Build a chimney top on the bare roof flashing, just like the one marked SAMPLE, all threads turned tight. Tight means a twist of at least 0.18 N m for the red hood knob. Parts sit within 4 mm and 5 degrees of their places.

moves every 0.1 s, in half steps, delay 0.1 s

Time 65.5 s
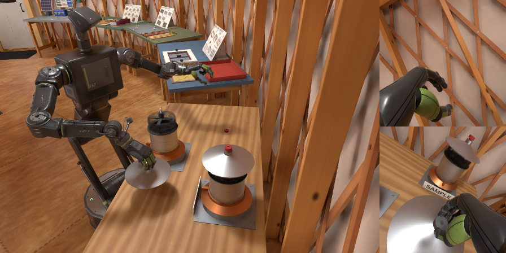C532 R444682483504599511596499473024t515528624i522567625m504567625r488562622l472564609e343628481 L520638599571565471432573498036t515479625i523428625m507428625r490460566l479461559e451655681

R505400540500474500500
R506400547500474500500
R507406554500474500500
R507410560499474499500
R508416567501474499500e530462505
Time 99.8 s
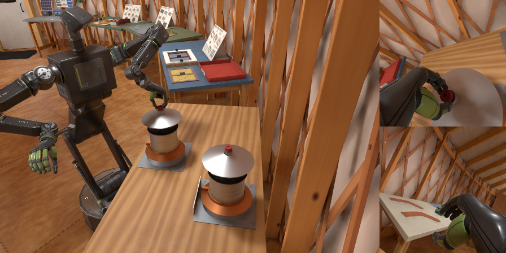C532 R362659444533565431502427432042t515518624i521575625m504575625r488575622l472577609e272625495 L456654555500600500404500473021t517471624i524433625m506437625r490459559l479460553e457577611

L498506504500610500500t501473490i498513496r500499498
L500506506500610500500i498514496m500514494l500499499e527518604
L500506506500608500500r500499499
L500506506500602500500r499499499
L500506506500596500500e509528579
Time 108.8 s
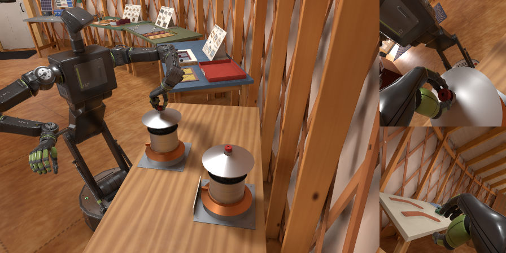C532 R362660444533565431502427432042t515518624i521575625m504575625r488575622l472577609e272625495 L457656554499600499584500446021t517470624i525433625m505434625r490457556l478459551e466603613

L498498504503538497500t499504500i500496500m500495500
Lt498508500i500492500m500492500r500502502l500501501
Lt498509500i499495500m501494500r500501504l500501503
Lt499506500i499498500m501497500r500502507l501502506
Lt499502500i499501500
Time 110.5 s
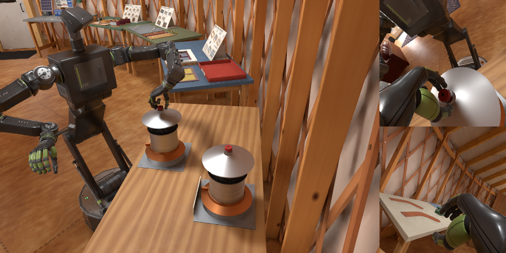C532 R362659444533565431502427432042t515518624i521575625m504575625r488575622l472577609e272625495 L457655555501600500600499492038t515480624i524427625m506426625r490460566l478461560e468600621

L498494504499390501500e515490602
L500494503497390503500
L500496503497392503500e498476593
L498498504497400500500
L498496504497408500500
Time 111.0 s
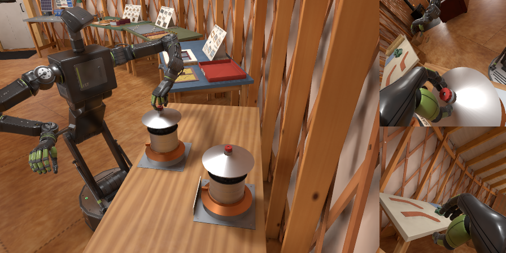C532 R362659444533565431502427432042t515518624i521575625m504575625r488575622l472577609e272625495 L457655555500600501567499574038t515480624i524427625m506426625r490460566l478461560e470597642

L497496503499420501500e484452538
L496498501499432501500
L496498501499438501500e480440502
L497498503499442501500e482450495
L497496503500442500500e490474496
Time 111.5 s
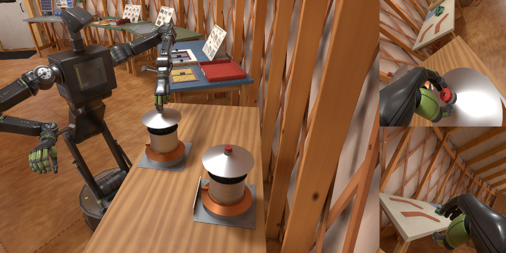C532 R362659444533565431502427432042t515518624i521575625m504575625r488575622l472577609e272625495 L457655555500600500505500600038t515480624i524427625m506426625r490460566l478461560e465584651

L497498503501442501500e502502493
L500498503500440503500e509518489
L501498501499434501500e512526478
L500498500500420500500
L499498501500406500500
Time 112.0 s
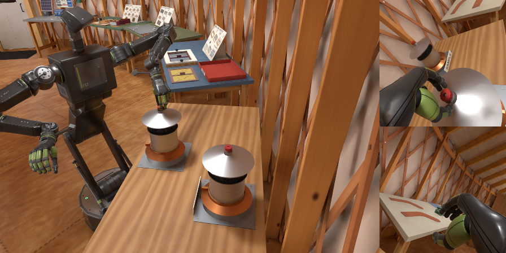C532 R362659444533565431502427432042t515518624i521575625m504575625r488575622l472577609e272625495 L457655555499600500449499586038t515480624i524427625m506426625r490460566l478461560e466584649

L497498500500398500500
L496498498500392500500
L497500500500388500500e476480388
L499500501500390500500
L497500503501390501500e471500406
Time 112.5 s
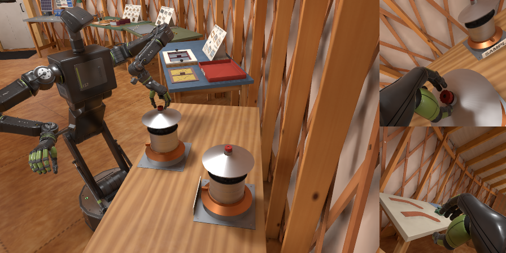C532 R362659443533565431502427432042t515518624i521575625m504575625r488575622l472577609e272625495 L457654555500600499400500495038t515480624i524427625m506426625r490460566l478461560e462579619

L497498503500390503500t500495500i500505500m500504500
L500498503500390503500e471504429
L500500503501398501500t500495500i500505500m500504500e470498443
L499498501500438500500t500496500i500505500m500504500
L499498501500478500500t500496500i500505500m500504500
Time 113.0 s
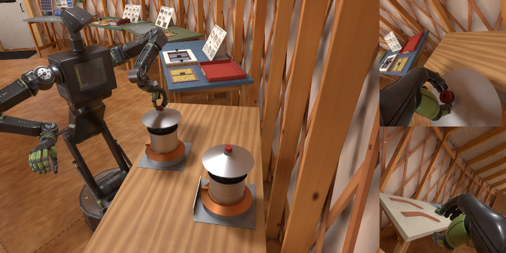C532 R362659443533565431502427432042t515518624i521575625m504575625r488575622l472577609e272625495 L456654554500600500439500421028t515475624i524432625m506431625r490460566l478461560e456580604

Lt500496500i500501500m500504500
Lt500501500m500505500
L500498503500508500500i500499500m500505500
L500500503500546500500t500492498i499505499m500502499l501500499
L500502503499588499500t501480494i499510497m500506496r500499498l501500498e512480538
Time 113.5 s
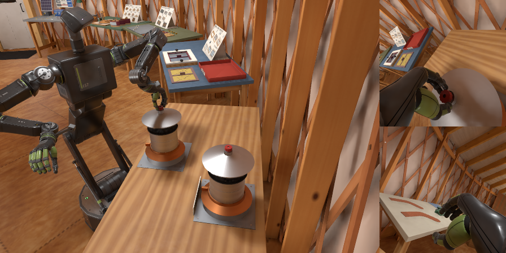C532 R362659444533565431502427432042t515518624i521575625m504575625r488575622l472577609e272625495 L456654555500600501431500427024t516474625i524433626m506436626r490460566l479461560e456580605

L501502504499606499500t501479494i499511497m500507496r500500497l501500497
L500502506500608500500t501479494i499511497m500509497e522486570
L503502506500610500500t502477493i498512497m500510497r500500497l501500497
L503504506500610500500t502474491i497514496m500511496r500500497e528504593
L501504504500608500500t502471489i497515495m500512495l500500498
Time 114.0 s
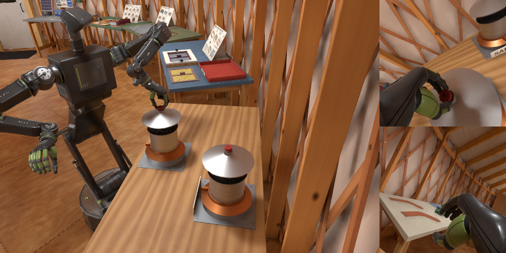C532 R362659444533565431502427432042t515518624i521575625m504575625r488575622l472577609e272625495 L456655555500600500401500510021t516472624i524435625m506436625r491460562l479461556e460577620

L501504504500608500500t502470488i497516495m499513495r499500497l500500498e524524604
L503504506499604499500l500500498
L503504506499596499500r500499497l500499498
L503504506501584499500e503520561
L504504504501572501500
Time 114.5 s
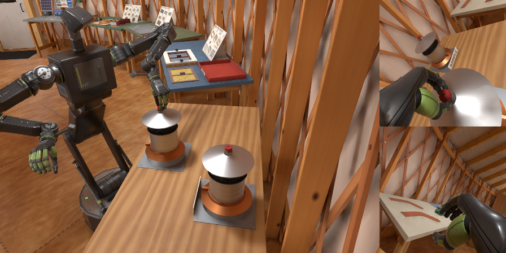C532 R362659444533565431502427432042t515518624i521575625m504575625r488575622l472577609e272625495 L456655555501600500458500591020t516470624i524434626m505436625r490460558l479460553e465583648

L504504504501564501500i498517494r499499499l500499499
L504504504500564500500e509536519
L504504504500564500500e515554513
L506504506501564501500r500499499l500499499
L504504504501566501500
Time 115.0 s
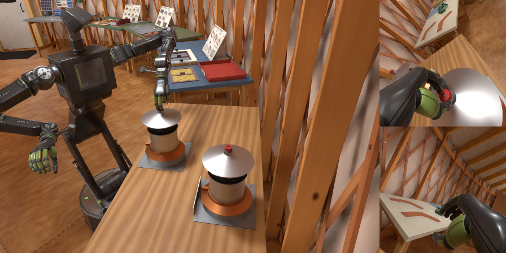C532 R362659444533565431502427432042t515518624i521575625m504575625r488575622l472577609e272625495 L457655555501600500518500598020t516470624i524434625m505436625r490459557l478459552e468592653

L503504503501574501500
L503504503501580501500
L503504503503588500500e510528438
L501504501503598500500
L500504503504606502500t501472489i497518494r500499500e501520402
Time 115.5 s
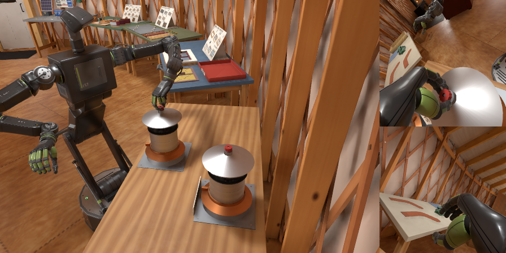C532 R362659444533565431502427432042t515518624i521575625m504575625r488575622l472577609e272625495 L457655555502600499577499564020t516470624i524434625m505436625r490458556l478458551e470600644

L500504503504610502500
L499504501503610500500e484506391
L499504501503610500500
L497504503503610500500t500484495i498510497m501507497e471500403
L497504503503612500500t500498500i500501500m500501500e467488413
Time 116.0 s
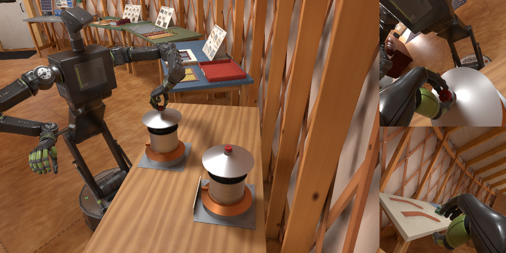C532 R362659444533565431502427432042t515518624i521575625m504575625r488575622l472577609e272625495 L457655554500600499591499458021t515471624i524435625m505436625r490457556l478458551e466602614

L497504503503590500500t500502500i500498500m500498500e470478437
L500504503503546500500t500503500i500496500m499496500
Lt499508500i500492500m500491500r500501502l500501501
Lt499508500i499492500m501491501r500503503l500502504
Lt500505500i499496500m501495501r500502506l501503504
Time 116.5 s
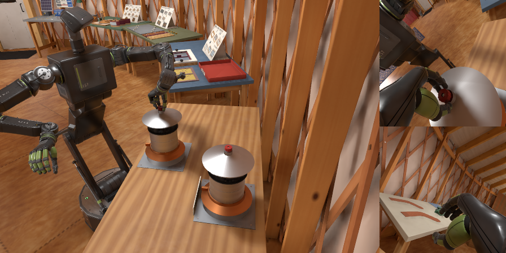C532 R362659444533565431502427432042t515518624i521575625m504575625r488575622l472577609e272625495 L457656554499600500567500425037t515478624i524426626m505427625r490459558l478459552e463599606

Li499500500m501499500r500500504l501501505
L497496503r500500503
L496496501i500501500r500500502l500500503
L497496503r500500502
Lr500500502l500500502
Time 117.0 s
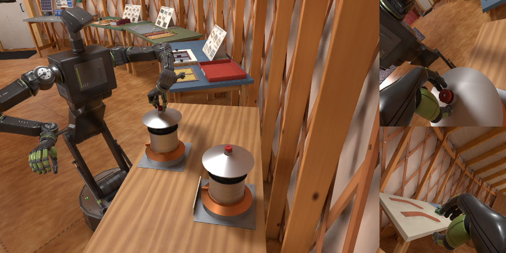C532 R362659444533565431502427432042t515518624i521575625m504575625r488575622l472577609e272625495 L456656554500600500567501425039t515480624i523426626m506426625r490460563l478461558e463599606

L498498504499500499500r500500502
Lr500500502
R501496504t500495500i500505500m500505500r500505500l500505500 L500498503500496500500
R511494512500496500500t500486500i500514500m500514500r500515500l500514499 L501496504500462500500
R524492522499492501500 L501496504500424500500e519504543
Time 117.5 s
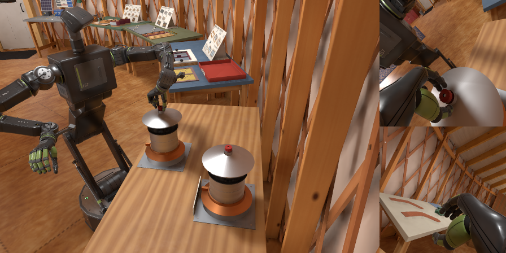C532 R362659444533565432502427432047t515516624i521578625m504578625r488578622l472580609e272625495 L456655554500600500570500429039t515480624i524426626m506426625r490459566l478461559e463599606

R544492538499484501500 L503496506499404501500
R564492552498474504500 L503494506499400501500e524494577
R574492563497468506500 L501494504499400501500
R572496567496464504500 L500494503499400501500
R572500570497462503500e523514492 L500494503499400501500e509490594
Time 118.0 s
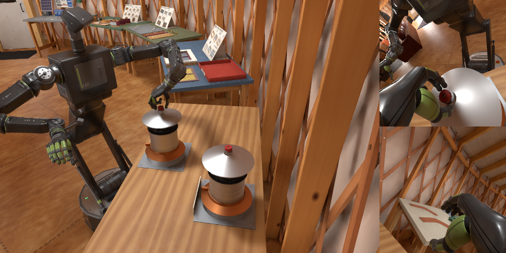C532 R378658456545565439519426435070t515504624i521589625m504589625r488590622l472591608e276629494 L457655555501600501599499510039t515480624i524426626m506426625r490459566l478461559e469599623

R569500572497462503500 L501496504499400501500
R568500577497462503500 L498496504497398500500e497476589
R562504576497462503500 L498498504497400500500
R552502569496466501500 L497496503499412501500e486460555
R544500563496470501500 L496496501499424501500
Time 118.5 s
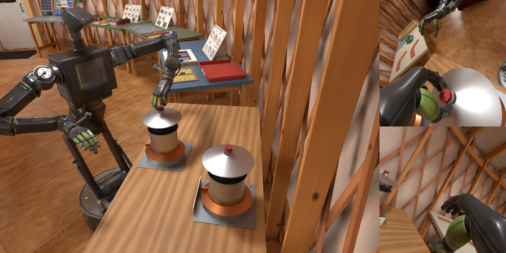C532 R397659477561565456542425448070t515504624i521589625m504589625r488590622l472591608e283634492 L457655555500600501551499586039t515480624i524426626m506426625r490459566l478461559e469594647

R540502559497472503500 L496496501499428501500
R531502553497476503500 L496498501499436501500
R527502552497476500500 L496498501499440501500e486462497
R526500553497478500500 L497498503500442500500t500499500i500502500m500501500e496488496
R526502559497476500500 L497500503501436501500t500495500i500505500m500505500e507514490
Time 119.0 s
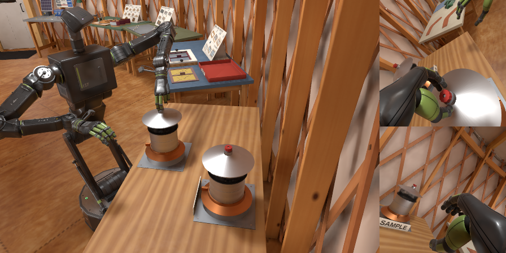C532 R407660494570565470555425464070t515504624i521589625m504589625r488590622l472591608e289639491 L456654555500600500486500599038t515480624i524427626m506426625r490459566l478461559e464582651

R528502567497472500500 L499498501500428500500i500505500e515532481
R529504571497470500500 L500498500499428499500t499496500i500506500m500505500e518538472
R528504581496468501500 L500498500497454500500t499496500i500501500m501500500
R528504593496464501500e536512494 Lt500496500m500499500
R526504600494462500500e538512494 L500498503500496500500t500496500
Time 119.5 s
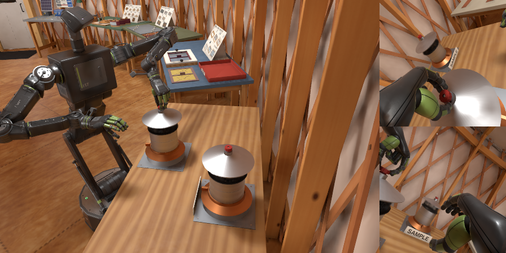C532 R416662515575565490564424484070t515504624i521589625m504589625r488590622l472591608e296643490 L456655555500600499443500582028t515473624i524431626m507430625r490459566l478461559e467588647

R522504598496462498500e538514497 Lt500496500
R519504598496462498500 Lt500496499i500504499m500503499
R519506595496464498500 Lt501485495i499510497m500509497r500500498l501500498
R525506581496470498500 Lt503474490i498516495m500513495r500500497
R532510566499476499500 Lt503471488i498516495m499513495l501500497
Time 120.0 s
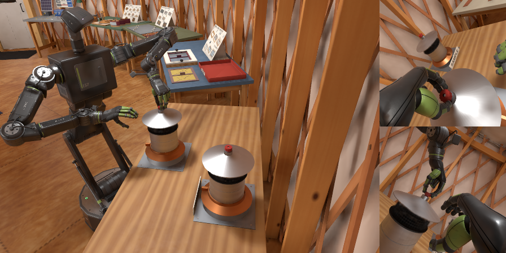C532 R421664540576565510564424507070t515504624i521589625m504589625r488590622l472591608e305647490 L456655555500600500442500582023t515471624i524432625m506432624r490459565l479461558e467588647

R540510542499486499500 L499496501r500500497
R545510524e555510506 Lt503472489i498516496r500500497l501500498
R535508511 Lt503476491i497515496m500510496l500500498
R522504506 Lt503482494i498512497m501508498r500500497l500500498
R508502503 Ll500500498
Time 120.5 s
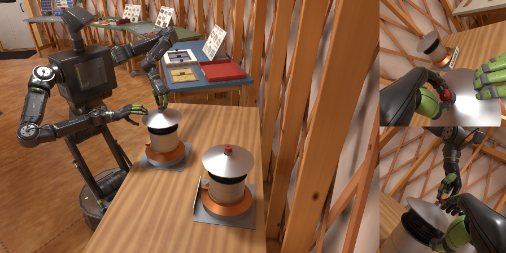C532 R432667548575564516563423514070t515504624i521589625m504589625r488590622l472591608e319650491 L457655555500600500443500582022t515470624i524433625m505433624r490460561l479461555e467588647

Lr500499497l500499498
Ll500499498
hold
Lr499499498l500499499
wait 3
R497498500
hold
hold
